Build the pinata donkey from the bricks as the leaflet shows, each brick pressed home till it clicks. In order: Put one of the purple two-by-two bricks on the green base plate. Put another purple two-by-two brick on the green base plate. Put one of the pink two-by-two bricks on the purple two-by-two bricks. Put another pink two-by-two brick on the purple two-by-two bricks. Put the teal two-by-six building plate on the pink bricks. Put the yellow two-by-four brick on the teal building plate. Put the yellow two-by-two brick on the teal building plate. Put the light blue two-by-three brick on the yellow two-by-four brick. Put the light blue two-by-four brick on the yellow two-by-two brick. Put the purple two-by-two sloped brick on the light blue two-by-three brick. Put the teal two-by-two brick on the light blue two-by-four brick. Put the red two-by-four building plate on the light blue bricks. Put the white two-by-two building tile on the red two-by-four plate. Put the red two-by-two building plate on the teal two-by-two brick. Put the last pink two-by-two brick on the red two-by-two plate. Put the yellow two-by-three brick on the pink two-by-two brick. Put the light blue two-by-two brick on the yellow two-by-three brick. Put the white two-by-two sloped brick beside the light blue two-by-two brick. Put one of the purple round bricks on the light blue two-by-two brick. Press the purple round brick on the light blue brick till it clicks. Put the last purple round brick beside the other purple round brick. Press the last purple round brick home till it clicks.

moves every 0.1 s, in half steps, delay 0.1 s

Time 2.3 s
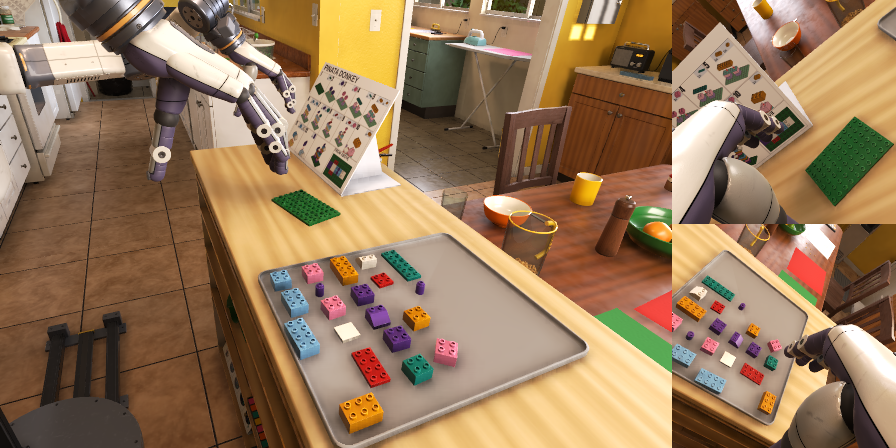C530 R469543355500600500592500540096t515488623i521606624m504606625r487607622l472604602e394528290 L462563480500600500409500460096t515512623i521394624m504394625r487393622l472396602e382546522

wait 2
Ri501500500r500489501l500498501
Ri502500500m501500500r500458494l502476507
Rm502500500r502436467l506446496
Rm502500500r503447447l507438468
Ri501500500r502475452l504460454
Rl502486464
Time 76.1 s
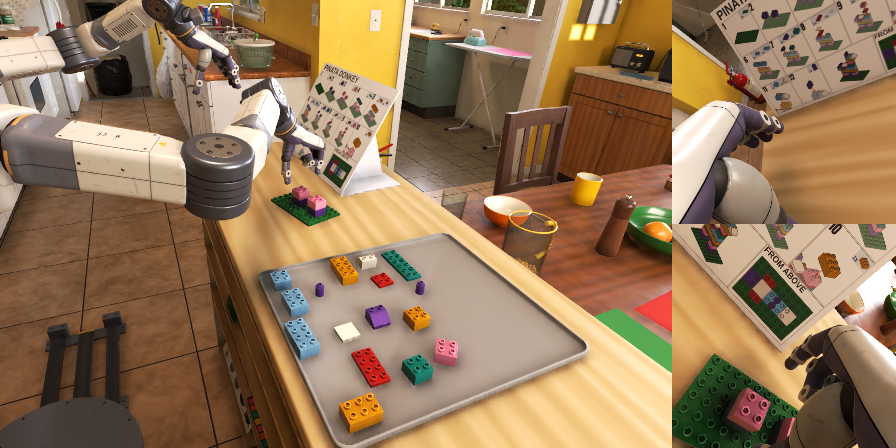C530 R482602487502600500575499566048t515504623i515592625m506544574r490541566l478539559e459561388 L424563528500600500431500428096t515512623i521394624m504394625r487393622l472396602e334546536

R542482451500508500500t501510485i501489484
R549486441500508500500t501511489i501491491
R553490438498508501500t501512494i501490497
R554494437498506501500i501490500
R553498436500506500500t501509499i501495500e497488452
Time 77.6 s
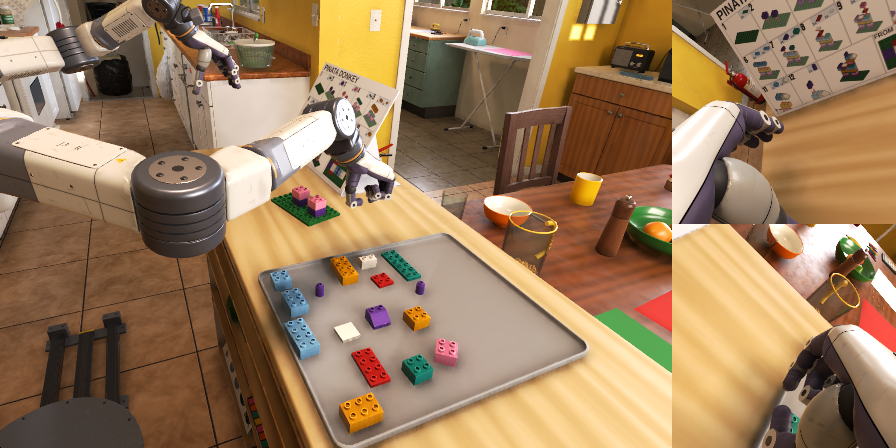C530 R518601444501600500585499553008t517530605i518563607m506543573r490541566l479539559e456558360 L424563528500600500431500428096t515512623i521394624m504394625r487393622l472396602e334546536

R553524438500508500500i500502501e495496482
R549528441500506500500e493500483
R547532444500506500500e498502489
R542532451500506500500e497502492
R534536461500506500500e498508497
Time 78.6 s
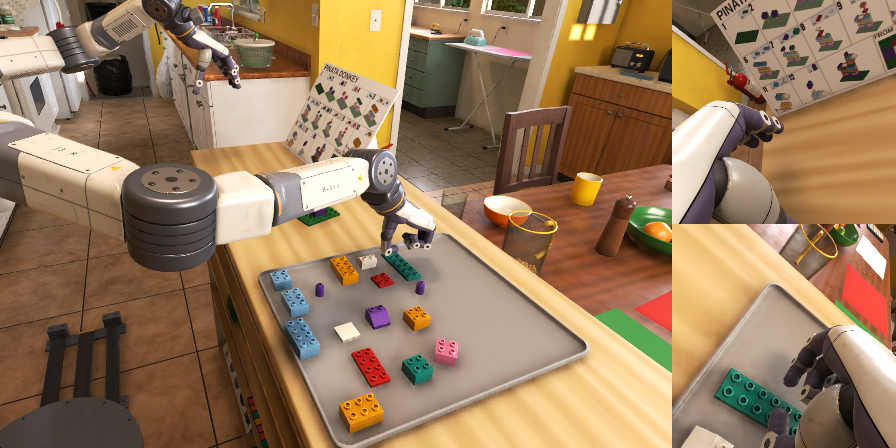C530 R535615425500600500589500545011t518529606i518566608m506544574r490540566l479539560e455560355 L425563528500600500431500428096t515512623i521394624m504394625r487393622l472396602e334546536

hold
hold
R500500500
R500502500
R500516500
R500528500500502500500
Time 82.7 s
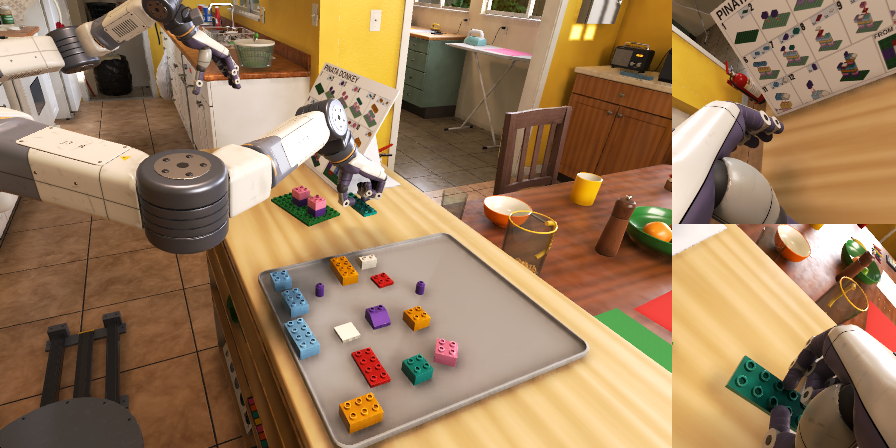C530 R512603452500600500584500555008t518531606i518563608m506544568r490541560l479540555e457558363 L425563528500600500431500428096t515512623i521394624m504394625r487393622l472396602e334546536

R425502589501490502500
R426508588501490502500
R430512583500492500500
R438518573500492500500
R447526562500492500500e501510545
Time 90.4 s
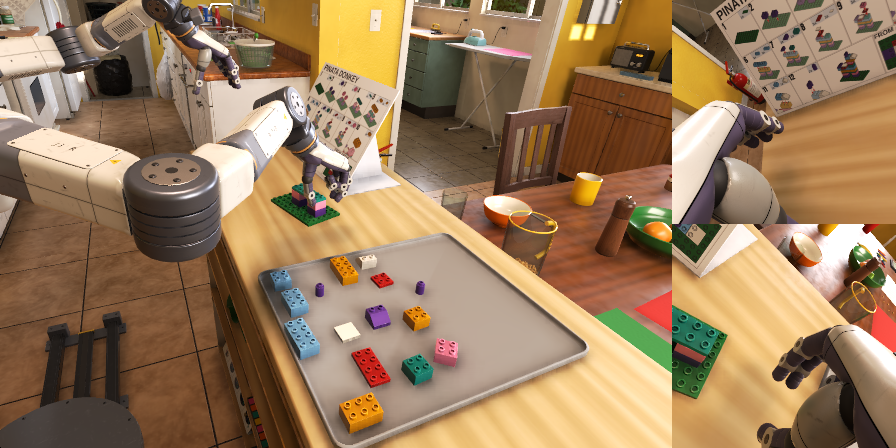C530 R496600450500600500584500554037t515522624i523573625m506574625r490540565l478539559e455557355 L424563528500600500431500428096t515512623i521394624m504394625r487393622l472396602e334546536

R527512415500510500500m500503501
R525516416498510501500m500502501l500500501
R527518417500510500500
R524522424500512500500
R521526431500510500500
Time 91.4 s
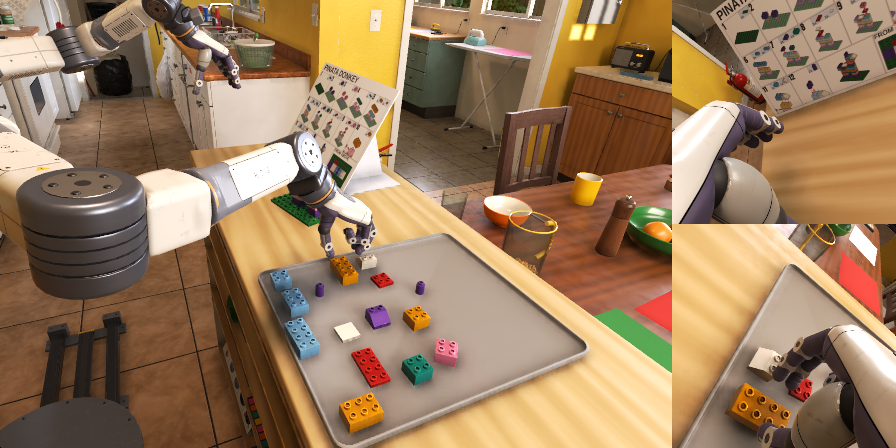C530 R506610417500600500592500540039t515520624i523574625m506574625r490540566l479539560e444552334 L425563528500600500431500428096t515512623i521394624m504394625r487393622l472396602e334546536

R501508497
hold
hold
R501516502
R501532502500502500500
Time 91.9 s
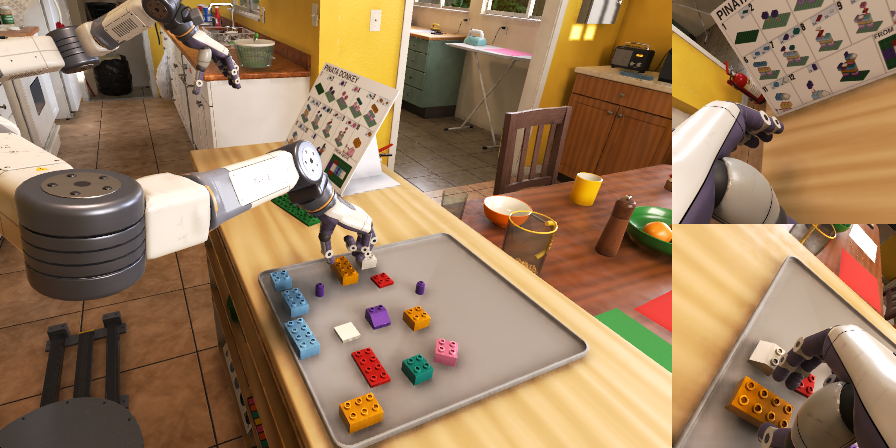C530 R506612416500600500592500539039t515520624i523574625m506574625r490540566l479539560e444552334 L424563528500600500431500428096t515512623i521394624m504394625r487393622l472396602e334546536

R501538502
R501528502
R500514500
hold
hold
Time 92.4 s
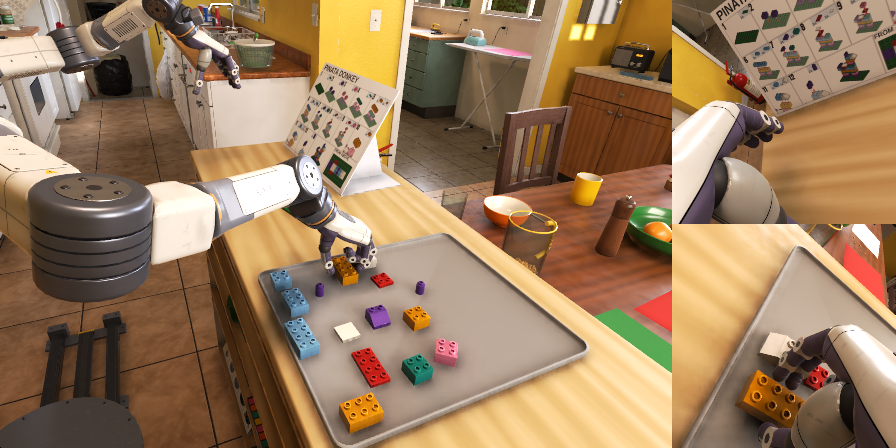C530 R507618416500600500592500539039t515520624i523574625m506574625r490540566l479539560e445554335 L425563528500600500431500428096t515512623i521394624m504394625r487393622l472396602e334546536

R500500500
hold
Rt500505500i500496500m500495500
hold
Ri500496500m500495500
Rt500504500i500496500m500495500
Rt500499500i500496500m500495500
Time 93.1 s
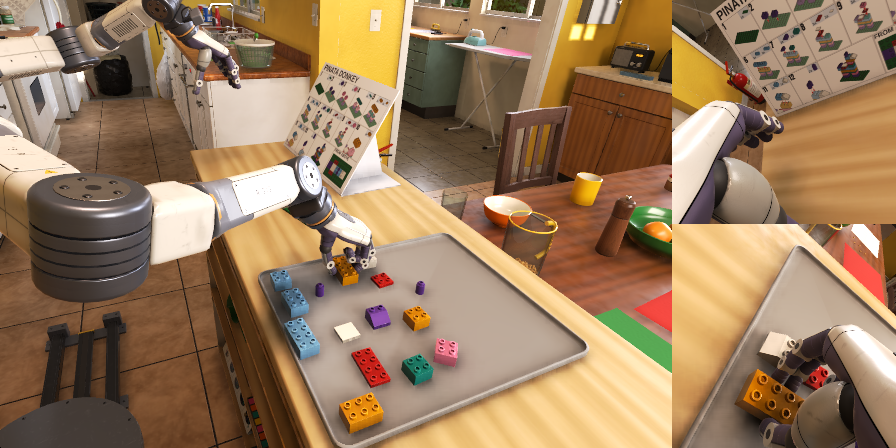C530 R507618416500600500592500539031t515524624i523570625m506570625r490540566l479539560e444554335 L425563528500600500431500428096t515512623i521394624m504394625r487393622l472396602e334546536

Ri500495500m500500499
Rt500504499i500499500m500498499r500500499
Rt501511498i500499499m500497498r500500497l500500498
Rt501517496i499497498m500493498l501500497
Rt501515497i499495499r500500497
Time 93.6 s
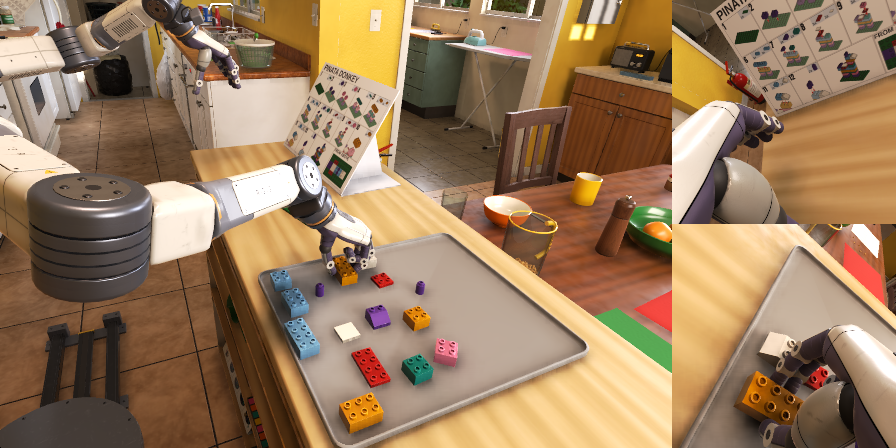C530 R507618416500600500592500539029t515524624i524568625m506568625r490540565l479539559e444554335 L425563528500600500431500428096t515512623i521394624m504394625r487393622l472396602e334546536

Rt501513497i499494499r500500497l501501497
Rm499492498r500500497
Rr500500497l500500498
Rr500500497l500500498
R500490500
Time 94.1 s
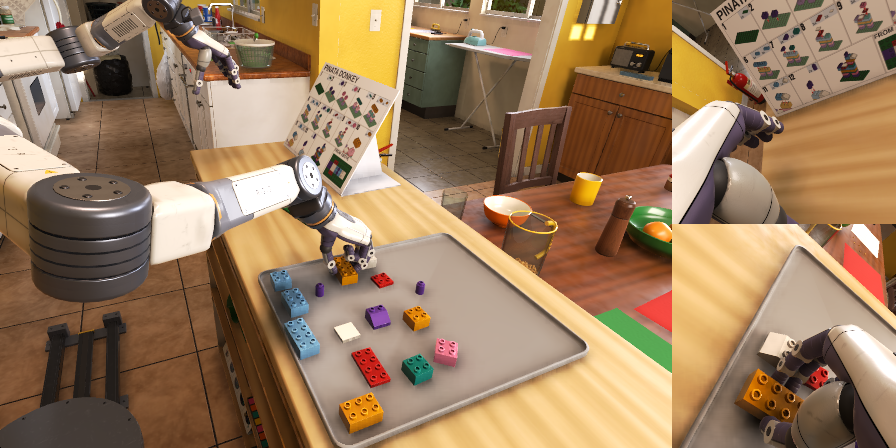C530 R507618416500600500592500539027t516526624i523568625m506568625r490540561l479540555e444554335 L424563528500600500431500428096t515512623i521394624m504394625r487393622l472396602e334546536

R500472500r500501497l500501498
R498448508500498500500
R492430524500494500500
R486428550500492500500t500512497r499501498l500501498
R476438579500488500500e529504543
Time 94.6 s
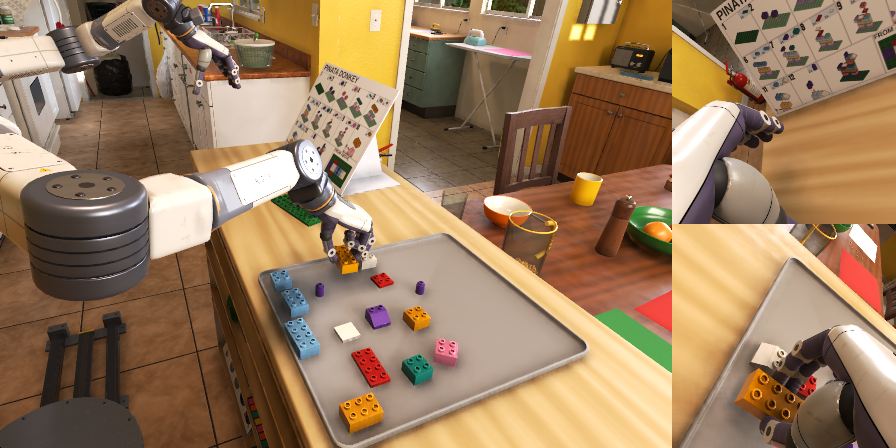C530 R506610418500600500592500540027t516526624i523568625m506567625r490541558l479540553e444553335 L425563528500600500431500428096t515512623i521394624m504394625r487393622l472396602e334546536

R472454598500486500500e537510562
R468464610500484500500r500502499e540512574
R469476612500486500500e539514580
R467482613500486500500
R469488615500486500500
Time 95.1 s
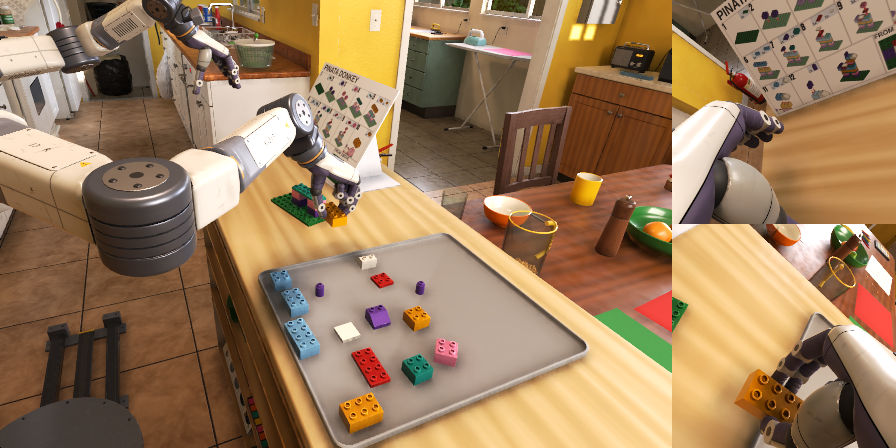C530 R500599440500600500587500549027t516526624i523568625m506567625r490543556l478541551e452555348 L425563528500600500431500428096t515512623i521394624m504394625r487393622l472396602e334546536

R469492615503486501500
R467500613503486501500
R467506609502486499500
R471514597500486500500
R475522582500488500500e507510568
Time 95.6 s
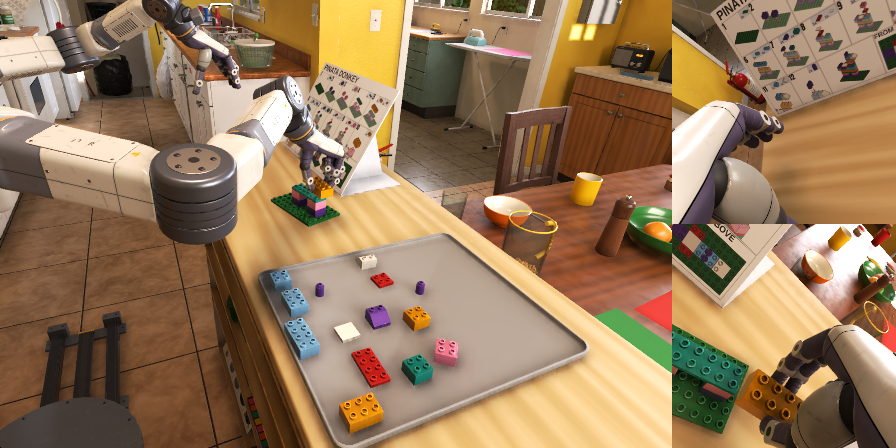C530 R492598467500600501581499559027t516526624i523568625m506567625r490543556l478541551e458559369 L425563528500600500431500428096t515512623i521394624m504394625r487393622l472396602e335546536

R485528556500490500500
R492530532t499512497
R497524514
hold
R500504500
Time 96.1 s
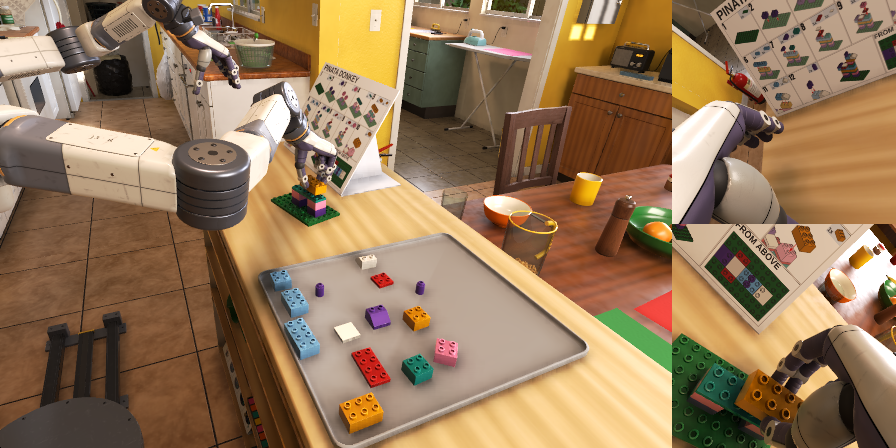C530 R489603479500600501576500564027t515526624i523568625m506567625r490543556l478541551e459561380 L425563528500600500431500428096t515512623i521394624m504394625r487393622l472396602e335546536

hold
hold
R500504500501498497500
R500508500498498494500
R499512498
R500510500
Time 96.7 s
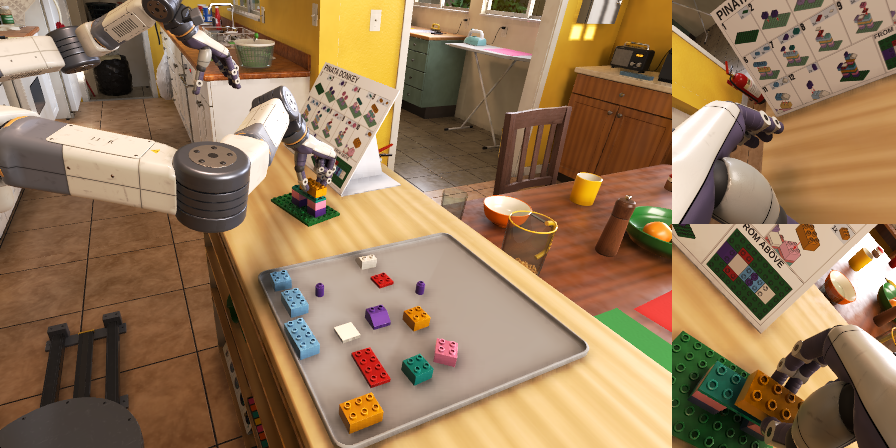C530 R489605479503600500576498565027t515526624i523568625m506567625r490543556l478541551e459562380 L425563528500600500431500428096t515512623i521394624m504394625r487393622l472396602e334546536

hold
hold
R500502500
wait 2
R500510500t501523493i499489497m500487494r500500501l500500501
R500518500t504537485i498482494m500480491
R500526500t505541482i498480493m499479490
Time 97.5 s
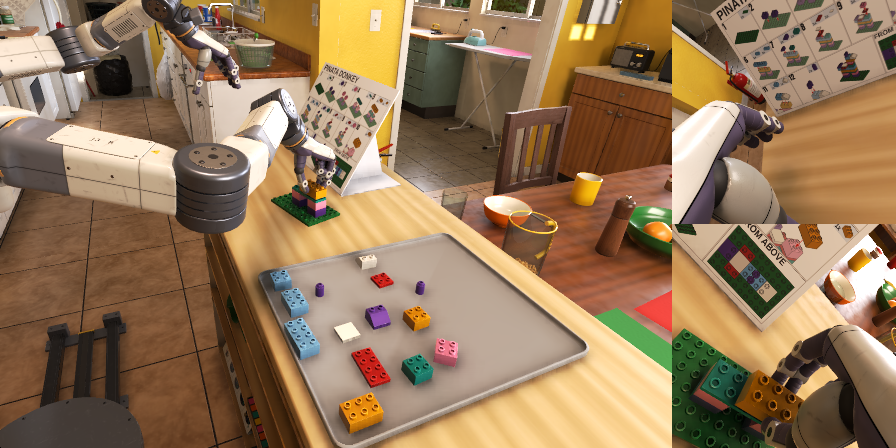C530 R489606479503600500576497565026t514526624i523567625m506567625r490543556l478541551e459562380 L424563528500600500431500428096t515512623i521394624m504394625r487393622l472396602e334546536

R500532500t505542481i498480493m499478490
R500540500r500500499l501500499
R500544500t505541481
R500542500t506541480m498479491
R500538500
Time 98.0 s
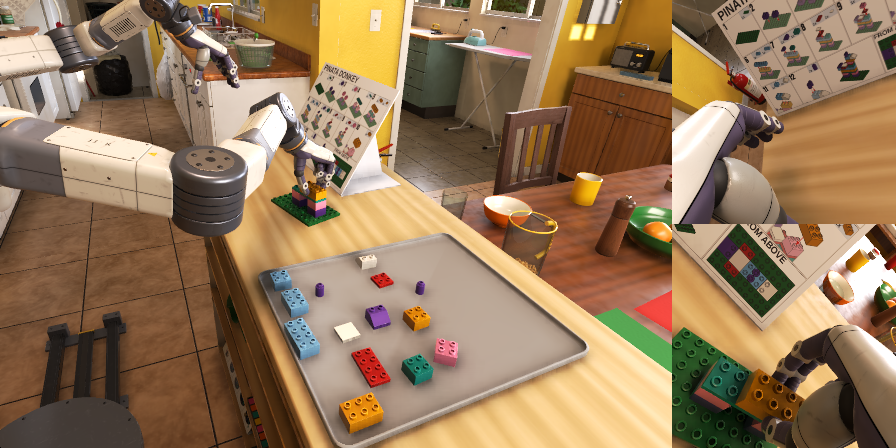C530 R489607479504600501576496565025t515527624i523567625m508567624r490543556l478541551e459563380 L424562528500600500431500428096t515512623i521394624m504394625r487393622l472396602e335546536

R500520500
R500504500
R498500501
R498502501
hold
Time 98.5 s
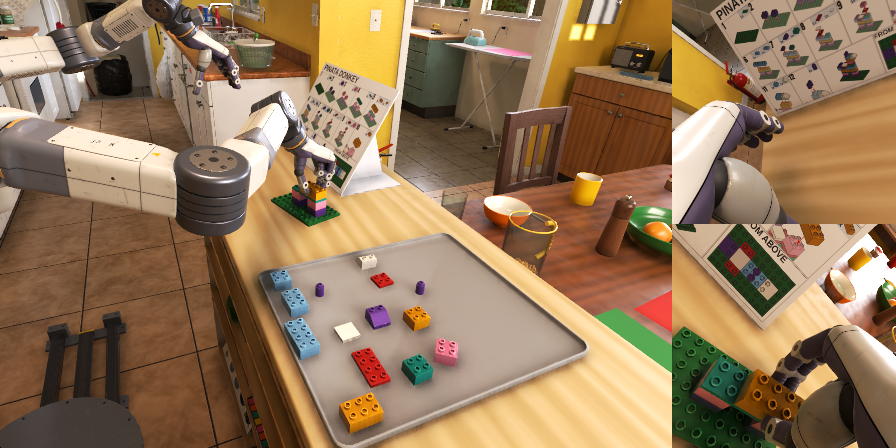C530 R489607479503600500576498565025t515527624i524567625m508567625r490543556l478541551e459563380 L425563528500600500431500428096t515512623i521394624m504394625r487393622l472396602e334546536

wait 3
R500502500t502523493i499490497m498489496
Rt500501500i500500501m500499500
R500500500t500498500i500502500m500502500
Rt500496500i500504500m501504500
Rt500492500i500507500m500507500r500499502l500499501
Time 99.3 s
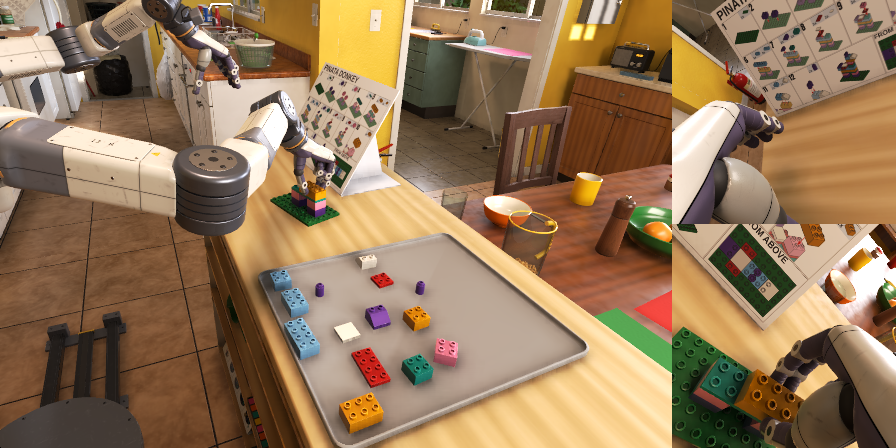C530 R488607479503600500576498565029t515525624i524568626m508568625r490543556l478541551e459563380 L424563528500600500431500428096t515512623i521394624m504394625r487393622l472396602e334546536

Ri500508500m499507500r500497503l500498505
Rt500496500i500503500m498503500r500498506
Rt500501500r500499504
hold
Rr500501504l501500502
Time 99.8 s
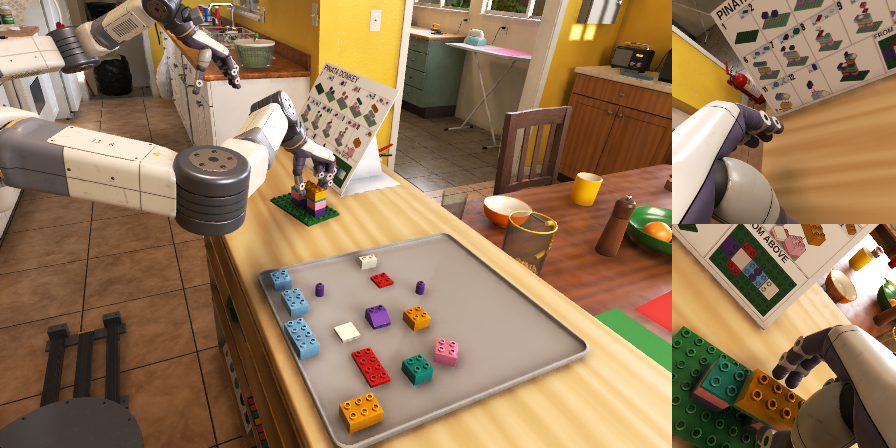C530 R488607479503600500576498565042t515518624i524575625m507575625r490540561l478539555e459563380 L424563528500600500431500428096t515512623i521394624m504394625r487393622l472396602e334546536

R500490500
R500472500
R507452488r500500502l500500502e503474491
R520442465500502500500r500499501
R533446435500506500500l500500502
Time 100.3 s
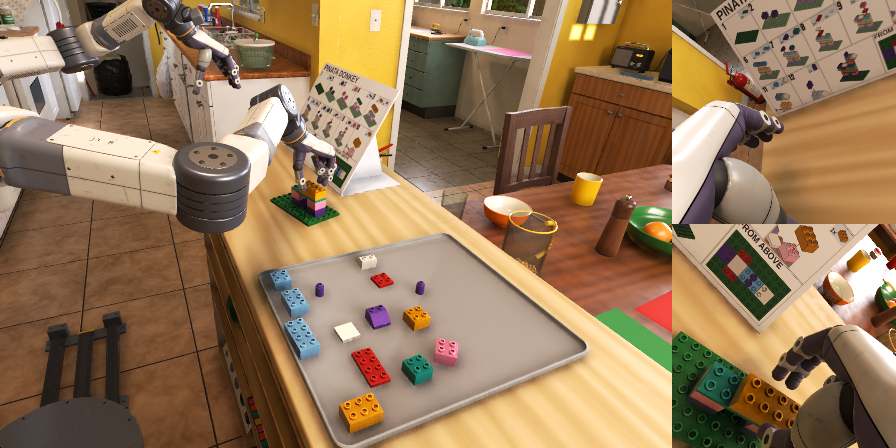C530 R489603479503600500576498565040t515520624i524574625m507574625r490541565l479539558e459561380 L425563528500600500431500428096t515512623i521394624m504394625r487393622l472396602e334546536

R544462411499508503500r500499501
R551476396499508503500
R556488390499508503500
R556494390500506500500
R555498391500506500500
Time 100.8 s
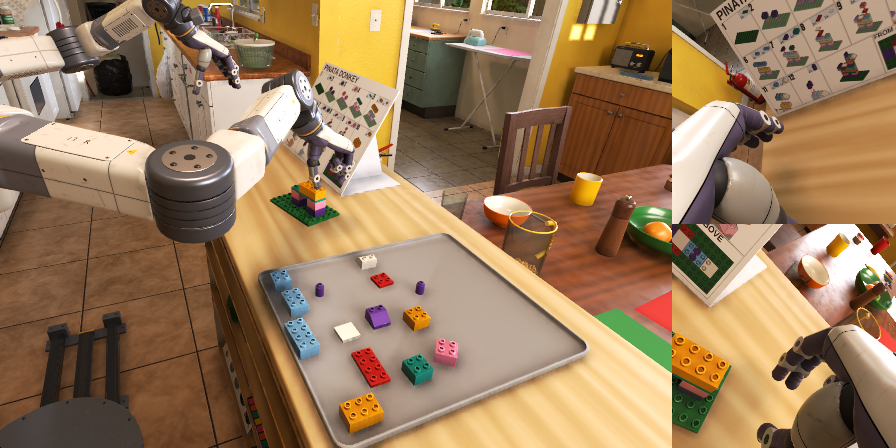C530 R499594459502600500579499561040t515520624i524574625m507574625r490540566l479539560e457557364 L425563528500600500431500428096t515512623i521394624m504394625r487393622l472396602e334546536

R553502392500506500500
R555506391501508502500
R556508393501508502500
R556510393500508500500
R556512393500506500500
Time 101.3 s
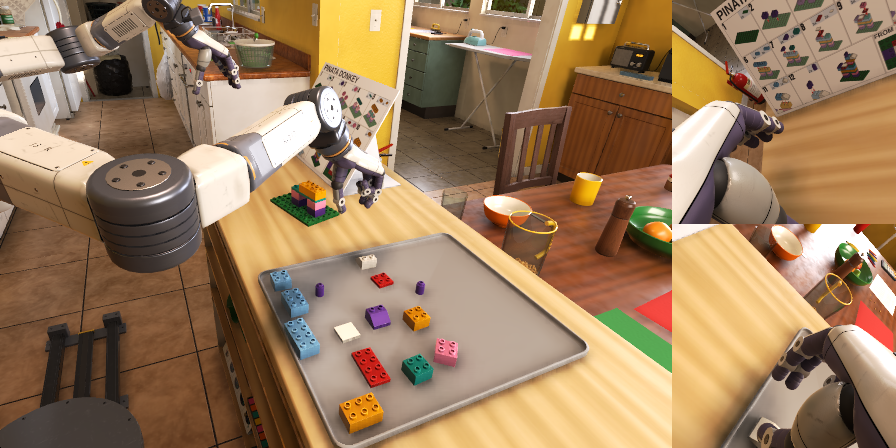C530 R512594433501600500583499556040t515520624i524574625m507574625r490540566l479539560e451554346 L424563528500600500431500428096t515512623i521394624m504394625r487393622l472396602e334546536

R555516391498506501500
R555518391498508501500
R555524391500508500500
R554528397500508500500
R552534398500506500500
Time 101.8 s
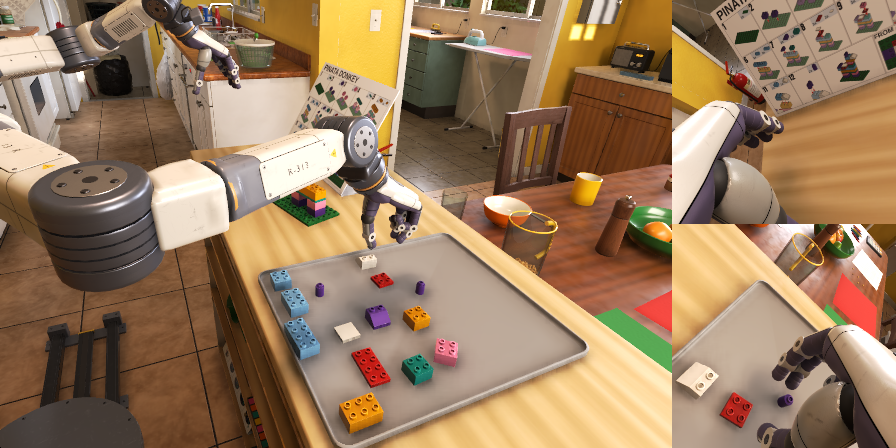C530 R525598408501600500586500551040t515520624i524574625m507574625r490540566l479539560e446552336 L424563528500600500431500428096t515512623i521394624m504394625r487393622l472396602e334546536

R547538408500506500500
R540544420500506500500
R529546442500506500500
R519544463
R509534482500502500500
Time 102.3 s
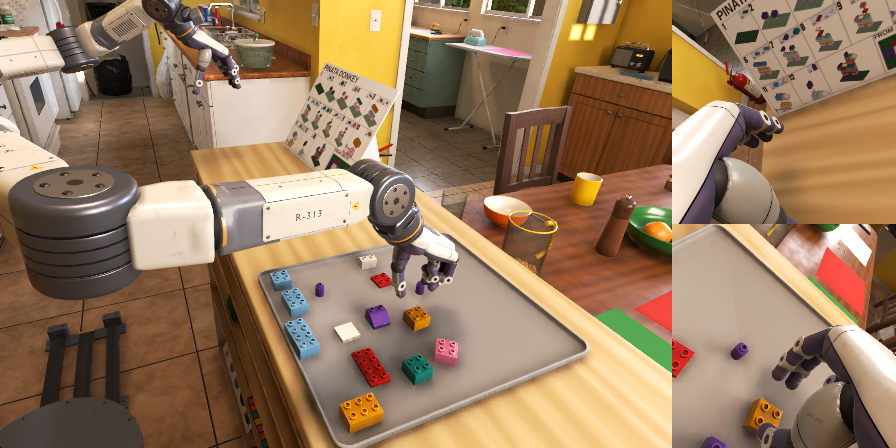C530 R535607387500600500588500547040t515520624i524574625m507574625r490540566l479539560e444552333 L425563528500600500431500428096t515512623i521394624m504394625r487393622l472396602e334546536

hold
hold
hold
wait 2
R498518501
R498532501
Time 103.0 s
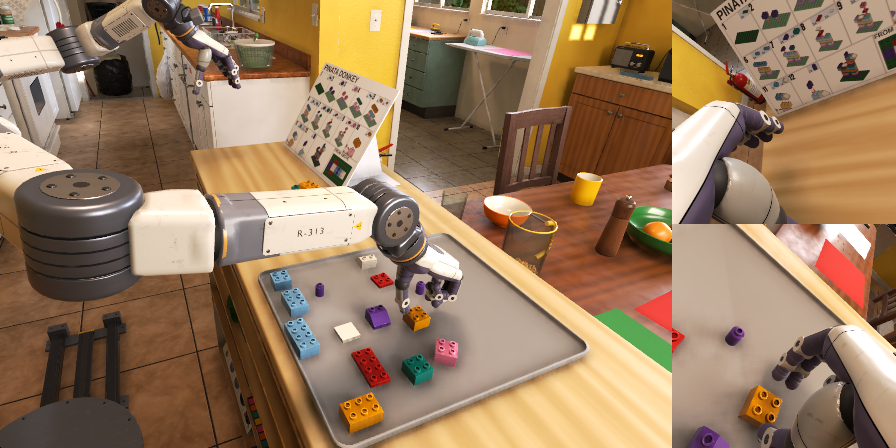C530 R536612385500600500589500546040t515520624i524574625m507574625r490540566l479539560e444552334 L424563528500600500431500428096t515512623i521394624m504394625r487393622l472396602e334546536

R498538501
R500528500500502500500
hold
hold
R500500500
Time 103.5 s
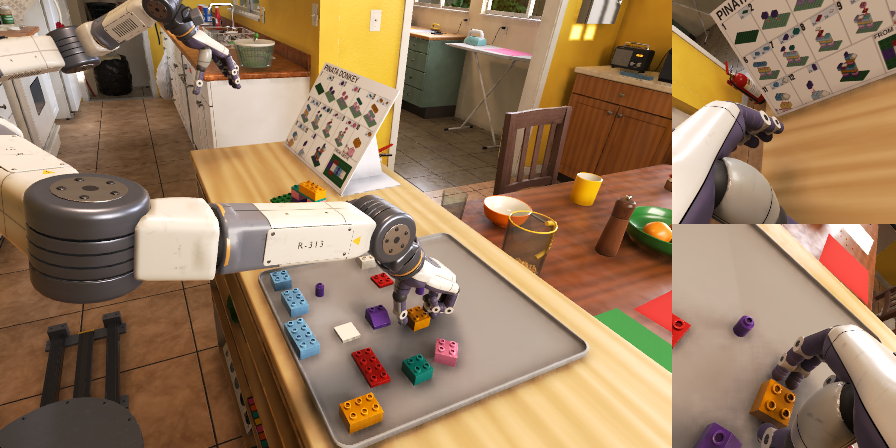C530 R536618385500600500589500546040t515520624i524574625m507574625r490540566l479539560e444554334 L425563528500600500431500428096t515512623i521394624m504394625r487393622l472396602e334546536

hold
hold
Rt500504500i500495500m500496500
hold
Rm500496500
Rt500503500i500495500m500496500
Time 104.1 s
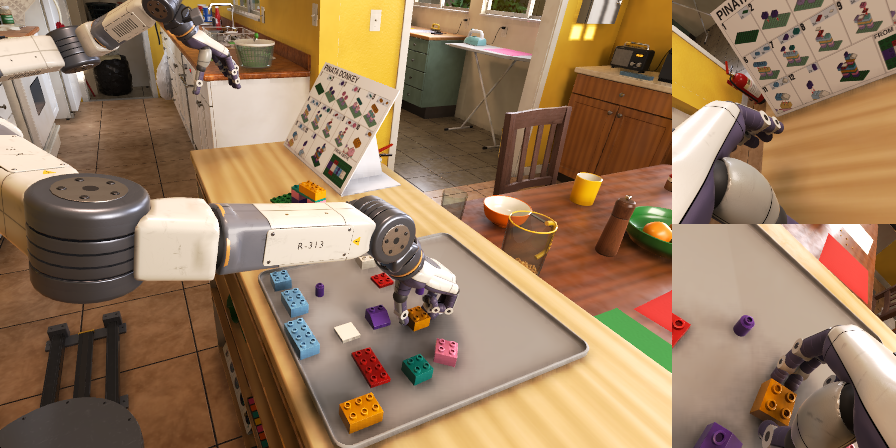C530 R536618385500600500589500546033t515523624i524570625m507571625r490540566l479539560e444554334 L425563528500600500431500428096t515512623i521394624m504394625r487393622l472396602e334546536

Rt499503500i500495500m500496500
Rm500496500
Rt499500500i499499500m499500500
Rt501506499i499498499m500498499r500500499l500500499
Rt502512497i499495498m500496498r500500497l500500497
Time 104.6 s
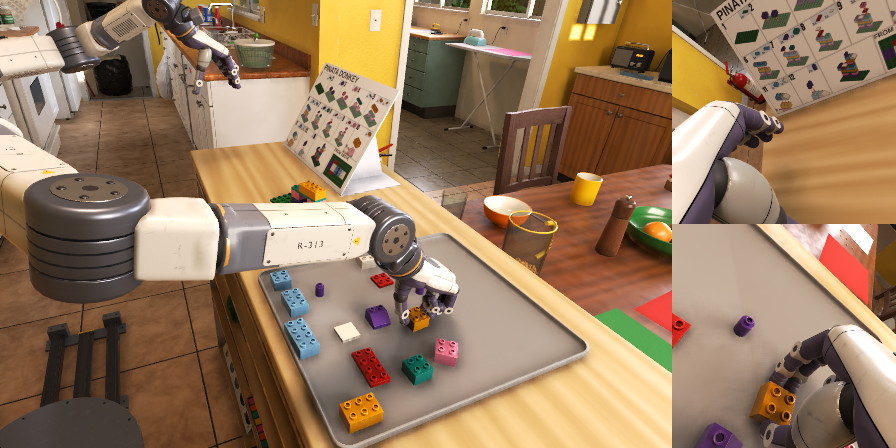C530 R536618385500600500589500546030t515523624i524567626m506568625r490540566l479539560e444554334 L424563528500600500431500428096t515512623i521394624m504394625r487393622l472396602e334546536

Rt502515496i499493498m500494498l501500497
Rr500500497
Rt501513497m499494498r500500497l501501498
Ri499492498l501500498
Rr500500497l500500498
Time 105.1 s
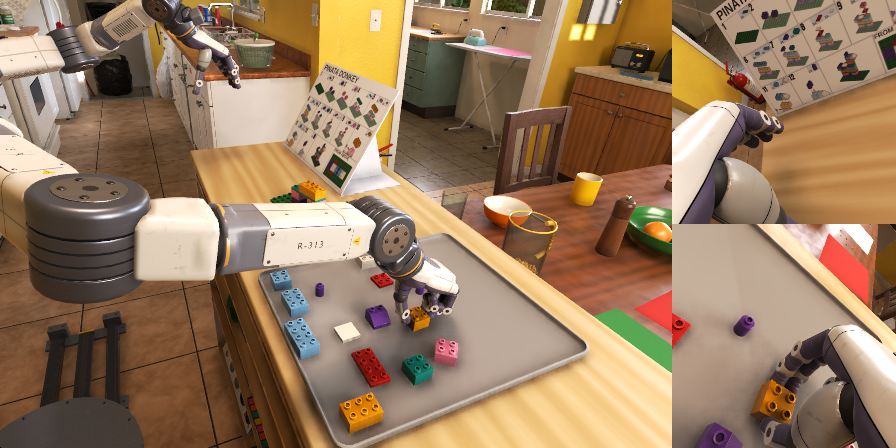C530 R536618385500600500589500546027t515525624i523567625m506568625r490540562l479540556e444554334 L425563528500600500431500428096t515512623i521394624m504394625r487393622l472396602e334546536

R500490500r500500497l500500498
R500472500
R496448508500498500500r500501497l500501498
R488428522
R475424546500496500500
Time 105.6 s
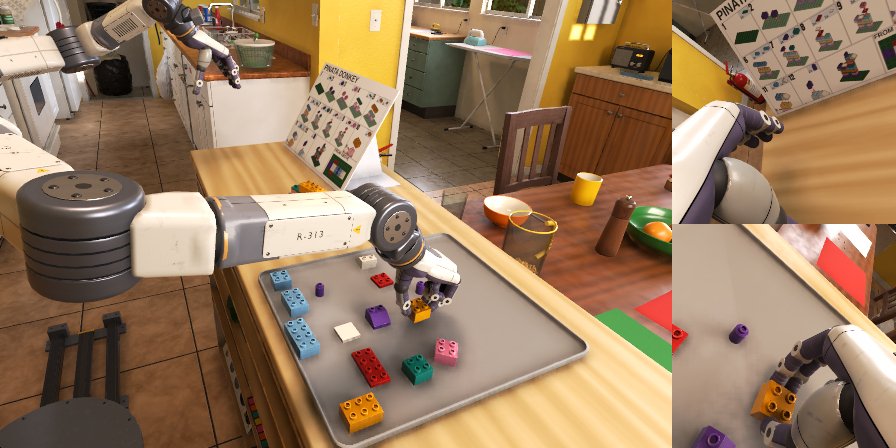C530 R536612386500600500589500546027t515525624i523567625m506568625r491540558l479540553e444553334 L425563528500600500431500428096t515512623i521394624m504394625r487393622l472396602e334546536

R463434570500494500500r499501499l500501499
R452448590500492500500
R447460600500494500500
R445468602500494500500t500513497r500501499l500501499
R445476604500494500500
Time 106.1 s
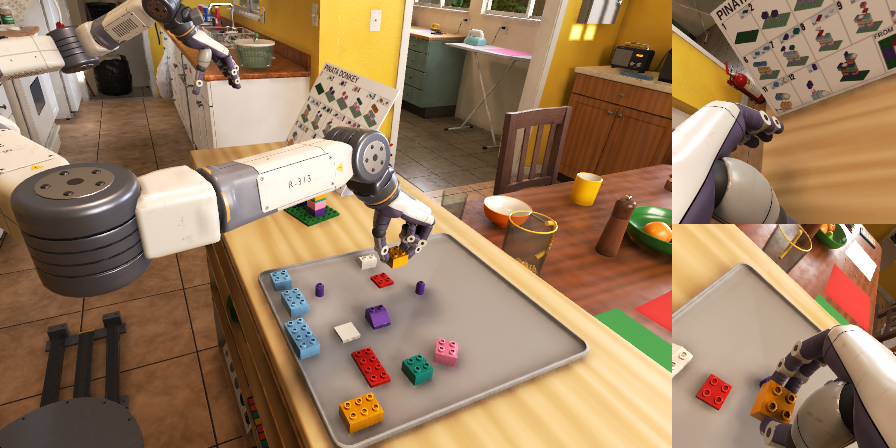C530 R526598404501600500587499550027t515525624i523567625m506568625r490541557l478541552e444551334 L425563528500600500431500428096t515512623i521394624m504394625r487393622l472396602e334546536

R443478605501494502500
R443482605501494502500
R443484605501494502500
R443486605500492500500e527510552
R443488605500492500500
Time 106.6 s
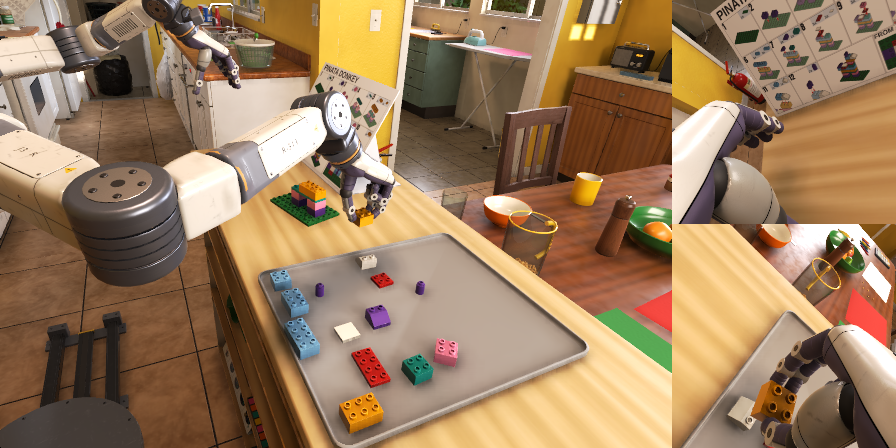C530 R512594429500600501584500554027t514525624i523567625m506568625r490542556l478542551e449555343 L425563528500600500431500428096t515512623i521394624m504394625r487393622l472396602e334546536

R443490605500494500500
R442494608500494500500
R442496608500494500500
R443498605500494500500
R443500605500494500500e520510583
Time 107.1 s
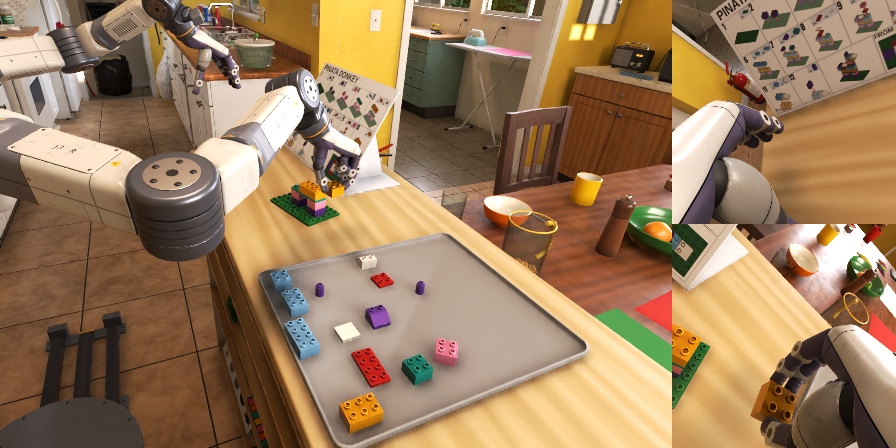C530 R499592454500600500581500558027t514525624i523567625m506568625r490542556l478542551e456558358 L425563528500600500431500428096t515512623i521394624m504394625r487393622l472396602e334546536

R443504605500494500500e515510584
R443508605502494499500e511510589
R444514603502494499500e507512589
R446520599500492500500
R455530583500492500500
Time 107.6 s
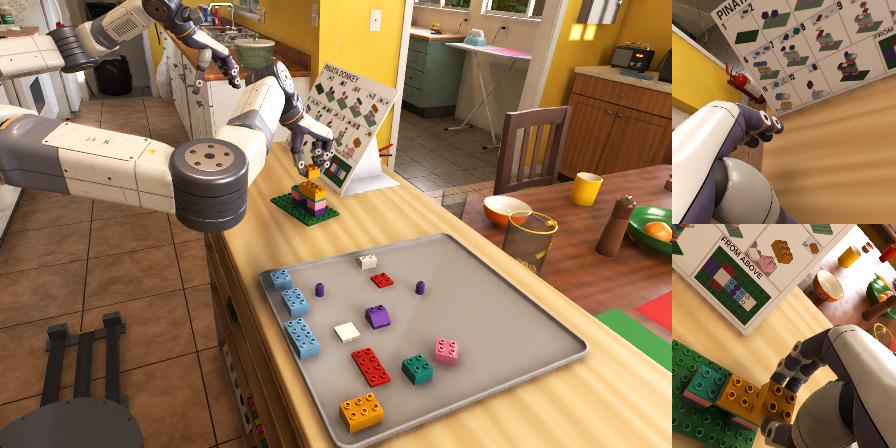C530 R486593479501600501578499562027t514525624i523567625m506568625r490542556l478542551e459561379 L424563528500600500431500428096t515512623i521394624m504394625r487393622l472396602e334546536

R468542560
R482548534
R494542513
R499532503
hold
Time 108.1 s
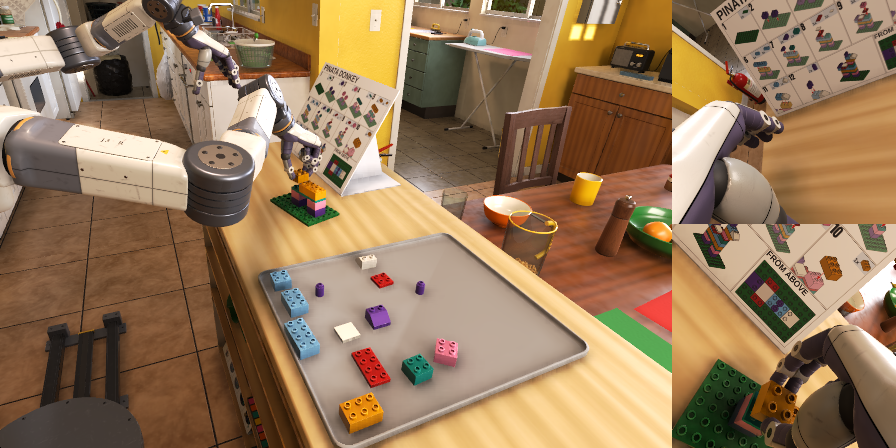C530 R480603489501600501576499565027t514525624i523567625m506568625r490542556l478542551e458565390 L425563528500600500431500428096t515512623i521394624m504394625r487393622l472396602e334546536

hold
hold
R501504497500502500500
R502508496500506500500
R502510496
R502508499
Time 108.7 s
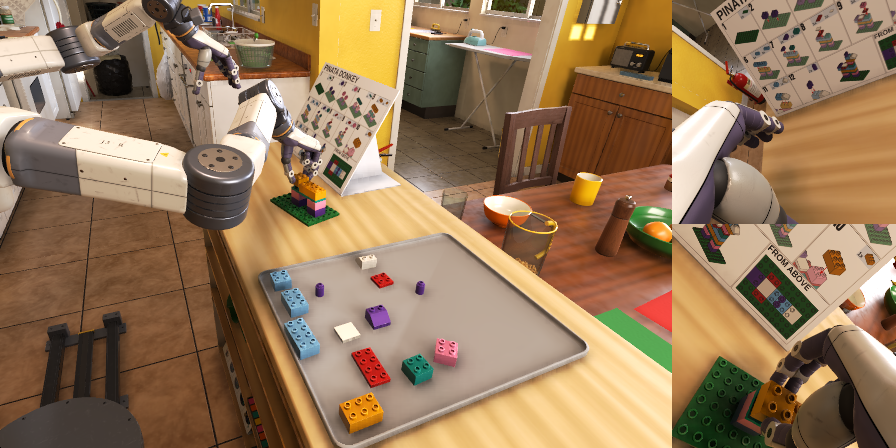C530 R480605489501600501577499564027t514525624i523567625m506568625r490542556l478542551e458567390 L424563528500600500431500428096t515512623i521394624m504394625r487393622l472396602e334546536

R502506499
R500506500
hold
R500504500
hold
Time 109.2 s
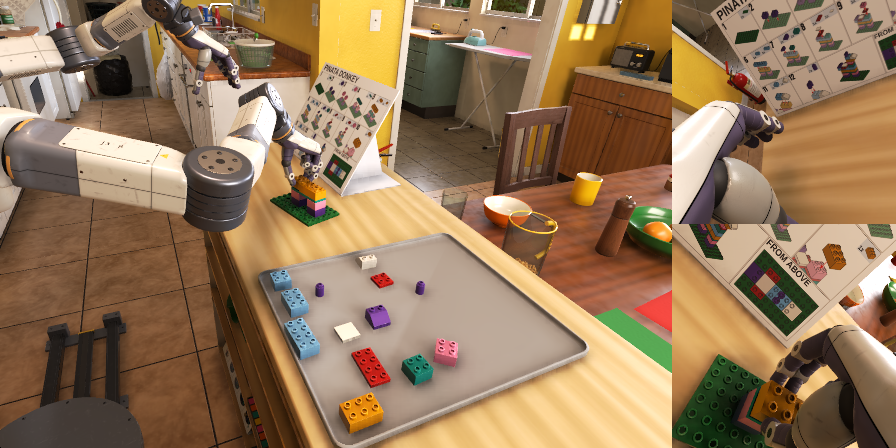C530 R480606489501600501578499563027t514525624i523567625m506568625r490542556l478542551e458567390 L424563528500600500431500428096t515512623i521394624m504394625r487393622l472396602e334546536

hold
R500510500t503524493i499487497m500489496r500501501l501499501
R500516500t505537485i498480494m500482493
R500522500t506541481i497478492m499480491r500501500
R500526500t506542481m499480491l500500499
Ri497478491
hold
